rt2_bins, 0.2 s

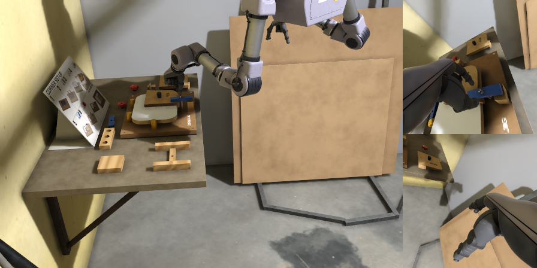R 384 -324 207, 0 -1 -100, 100 8 0, 96, tips 15 -12 123, 26 105 124, 5 106 126, -11 40 66, -27 38 59. L 455 289 104, 0 0 -100, -96 28 0, 18, tips 15 -24 125, 22 -70 126, 5 -44 69, -12 -42 60, -27 -38 57. Base. Camera -938 1358 876, 66 -56 -50, -67 -74 -5

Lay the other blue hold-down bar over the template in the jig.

0 128 128 128 128 128 128 0 128 128 128 128 128 128 128 128 128 128 128 128 128 128 128 126 140 135 128 129 172 207 128 128 128 128 128 128 128 129 130 128 129 130 128 128 129 128 128 128
